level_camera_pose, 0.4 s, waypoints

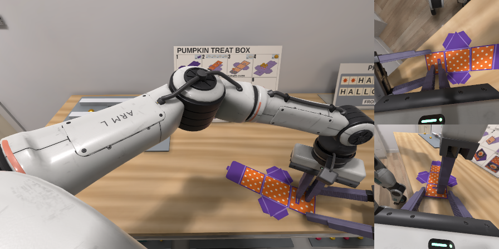R 345 482 201, -73 53 44, 52 0 86, 75. L 332 482 223, 10 99 -6, -86 12 49, 11. Base. Head 31 43. Camera 499, 0 68 73, 100 0 0
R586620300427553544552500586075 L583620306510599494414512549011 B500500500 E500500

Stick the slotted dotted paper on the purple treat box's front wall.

R586620300427553544551500586070 L580620302511599494414512549011
